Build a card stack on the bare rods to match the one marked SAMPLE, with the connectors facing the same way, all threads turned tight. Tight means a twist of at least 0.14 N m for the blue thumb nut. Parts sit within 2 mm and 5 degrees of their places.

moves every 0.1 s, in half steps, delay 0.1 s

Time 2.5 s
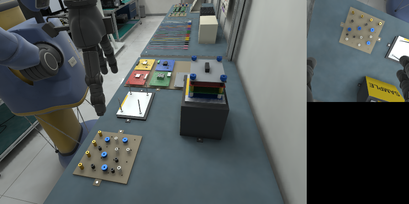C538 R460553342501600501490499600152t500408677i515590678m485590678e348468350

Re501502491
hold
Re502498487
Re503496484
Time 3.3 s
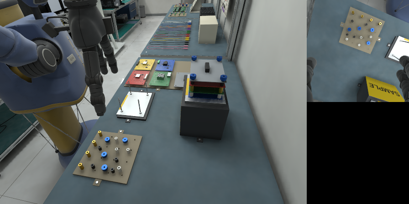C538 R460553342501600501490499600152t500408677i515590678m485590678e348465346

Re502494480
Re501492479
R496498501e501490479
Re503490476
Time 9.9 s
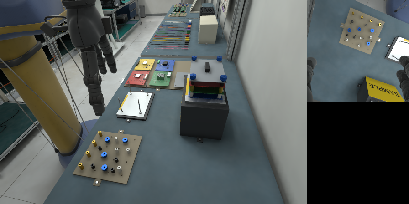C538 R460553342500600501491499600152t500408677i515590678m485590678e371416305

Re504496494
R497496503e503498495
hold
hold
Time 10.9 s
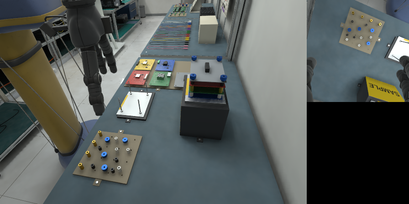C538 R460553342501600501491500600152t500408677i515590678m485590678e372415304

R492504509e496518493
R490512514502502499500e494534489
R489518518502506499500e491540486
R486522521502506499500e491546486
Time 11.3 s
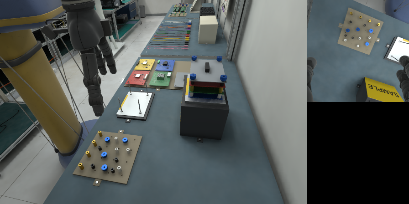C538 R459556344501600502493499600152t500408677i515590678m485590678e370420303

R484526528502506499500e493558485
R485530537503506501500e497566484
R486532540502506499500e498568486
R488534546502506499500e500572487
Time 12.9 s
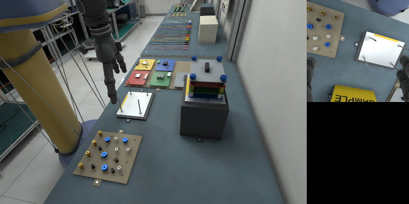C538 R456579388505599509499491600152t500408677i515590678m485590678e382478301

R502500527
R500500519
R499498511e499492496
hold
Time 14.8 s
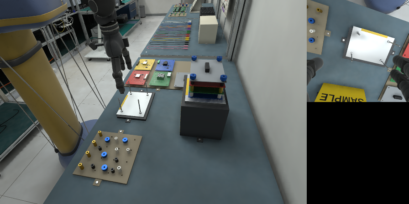C538 R461581402506599509500491600127t500424677i515573678m485573678e396490307

R515504546497502499500t500506500i500488500m500488500e550500517
R516506549498504501500t500507500i500487500m500487500e555498520
R519506553t500508500i500488500m500488500e559498525
R522506556498504501500t500508500i500488500m500488500e564496528
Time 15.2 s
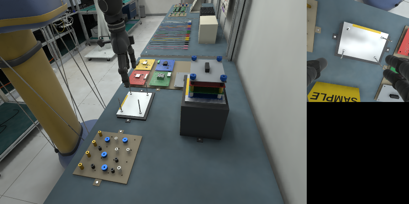C538 R465583412506600507502492600103t500432677i515558678m485558678e409490313

R525508565498504501500t500508500i500488500m500488500e572500535
R530508581498504501500t500509500i500488500m500488500e587502547
R534510592498504501500t500510500i500488500m500488500e598502561
R538512597498504501500t500510500i500488500m500488500e601490566
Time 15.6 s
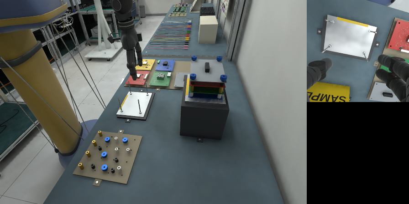C538 R472585428505600506505494600079t500442677i515544678m485544678e430491325

R536512598499506503500t500509500i500495500m500495500e604474574
R538512597499506503500t500511500i500495500m500495500e606456579
R538512597498504501500t500512500i500497500m500497500e604446588
R536512598498504501500t500512500e597444591
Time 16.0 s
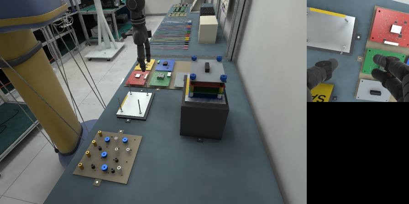C538 R481589449504600504509496599059t500455677i515537678m485537678e454483344

R536512598500506500500t500504499i500495499m500495499e590436597
R538512599500506500500t500512497i500488498m500488498e586430604
R539510595498504501500t500504500i500497500m500497500e572458605
R539510595499504503500t500512498i500494499m500494499e556488595
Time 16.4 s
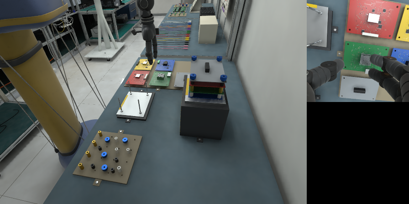C538 R490592471503600502513497599039t500467675i515529677m485529677e473470368

R537514595499506503500t500497501i500506501m500506501
R537514595t500496501
R538512597500504500500i500506501m500506501
R538512597500506500500e532518599
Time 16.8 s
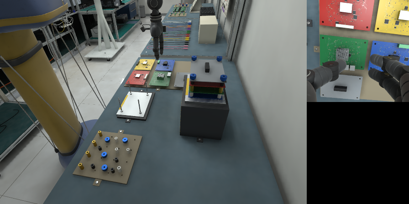C538 R498596491501600501517499599046t500465676i515534678m485534678e483473390

R538516597498506501500e529518602
R537522593e523522596
R529536577499504498500e515532584
R521552558499504498500e506538565
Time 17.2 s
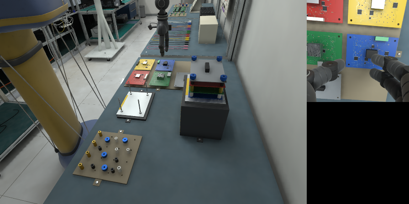C538 R506602511500600500520500598048t500464676i515535678m485535678e488477412

R512554536e501538542
R503546516
R499528503
R498510501
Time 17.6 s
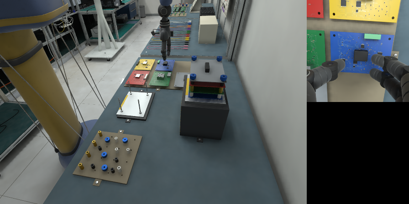C538 R508612515500600500521500598048t500464676i515535678m485535678e488484418

hold
hold
hold
R496508506
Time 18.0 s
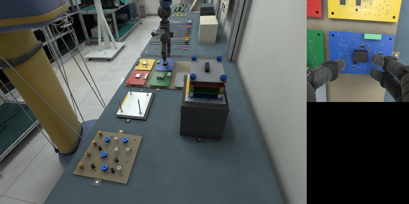C538 R508612516500600500521500598048t500464676i515535678m485535678e488484418

R494518508
R492532509500502500500
R492540509
R496538506
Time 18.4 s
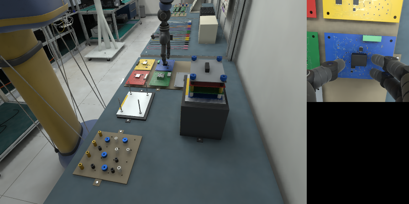C538 R507619517500600500522500598048t500464676i515535678m485535678e487489420

R497524503
R496512501
hold
hold
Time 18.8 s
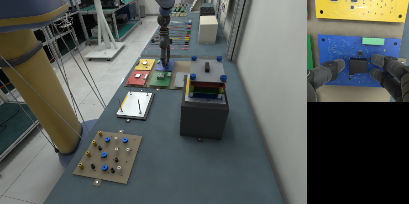C538 R507623517500600500522500598048t500464676i515535678m485535678e487491421

Rt500504500i500496500m500496500
Rt500505500i500495500m500495500
Ri500495500m500495500
Rt500505500i500495500m500495500
Rt500505500i500495500m500495500
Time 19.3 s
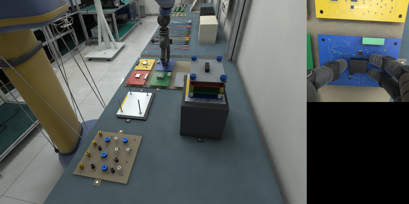C538 R507623517500600500522500598039t500469676i515530678m485530678e487491421

Ri500495500m500495500
Rt500501500i500495500m500499500
Rt500503499i500498499m500498499
Rt500509497i500495498m500494498
Rt500514495i500491497m500490497
Rt500515495i500490497m500489497
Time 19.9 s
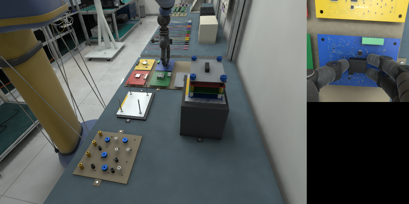C538 R507623517500600500522500598031t500472676i515526678m485527678e487491421

Ri500489497m500489497
hold
hold
R498478501m500489497e504482501
R498456501e506474498
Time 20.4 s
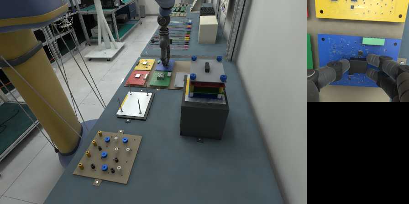C538 R507622517500600500522500598030t500473676i515526678m485527678e487490421

R497434499e506462487
R493424492
R484426470
R471440444
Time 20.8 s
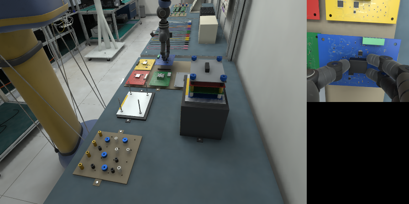C538 R506608515501600500522500598030t500473676i515526678m485526678e488481415

R463458424
R459474412
R456486405e476484407
R454494404
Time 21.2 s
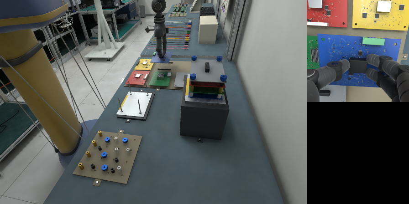C538 R499601498501600500522499598030t500473676i515526678m485526678e484476395

R452498404
R451498402
R454498404e457492407
R453498400e450492405
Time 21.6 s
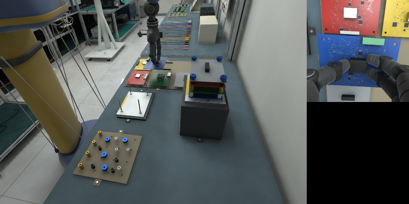C538 R489601476501600500522499598030t500473676i515526678m485526678e476475373

R452496404e446492406
R451498402e440494406
R453498400e434494406
R453496402e428494408
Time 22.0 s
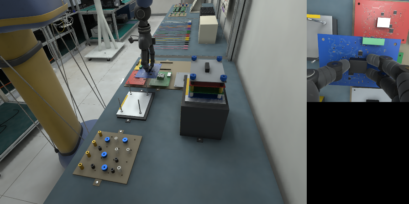C538 R479601453501600500522500598030t500473676i515526678m485526678e463473352

R454496404e422494410
R451496402e415490408
R452496404e413486413
R456496409
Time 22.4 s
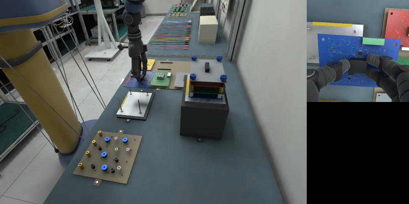C538 R469601431501600500522500598030t500473676i515526678m485526678e445471333

R467496431
R476498453
R488498481
hold
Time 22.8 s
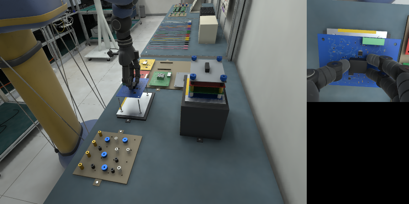C538 R463601417501600500522500598030t500473676i515526678m485526678e434470324

hold
hold
R498500501500498500500
R497504503
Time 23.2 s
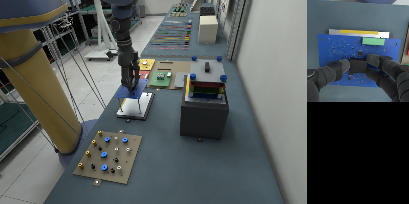C538 R463601417501600500522500598030t500473676i515526678m485526678e434470324

R497506503500498500500
R497506503
R499506503
R499504503
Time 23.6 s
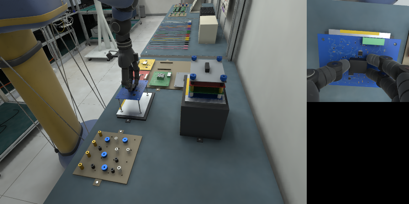C538 R463603418500600500521500598030t500473676i515526678m485526678e435471324

R499504503
R499504503
R499502503
hold
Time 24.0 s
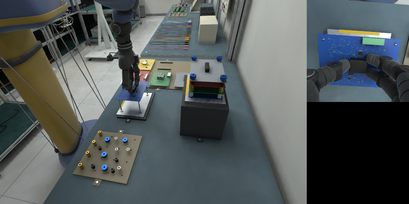C538 R463605418500600500521500598030t500473676i515526678m485526678e435472325

hold
hold
R496512501
R496528501
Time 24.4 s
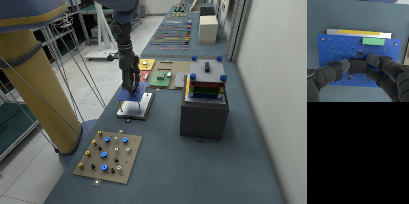C538 R463606418500600500521500598030t500473676i515526678m485526678e435473325

R496540501e504516505
R499544503
R499548503
R496546501
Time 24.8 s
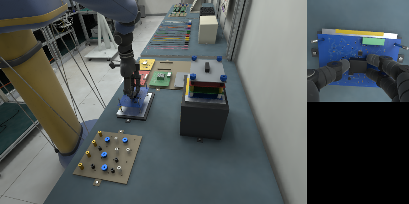C538 R463617418500600500521500598030t500473676i515526678m485526678e437477327

R498534501
R497522503t500510498i500492498m500492498
R497510503t500503499i500497499m500497499
Rt500499500i500501500m500501500
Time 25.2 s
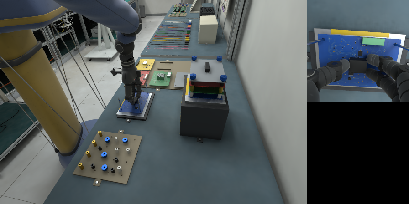C538 R463623418500600500521500598031t500473676i515526678m485527678e437481328

Rt500498500i500502500m500502500
Rt500497500i500503500m500503500
Rt500496500i500504500m500504500
hold
Ri500503500
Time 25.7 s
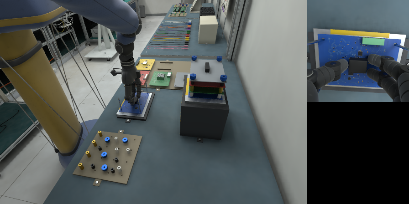C538 R463623418500600500521500598039t500468676i515530678m485530678e437481328

Rt500499500i500502500
Rt500499500m500501500
Ri500501500
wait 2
R498480501t500508500i500492500m500492500
R498458501t500512500i500488500m500488500
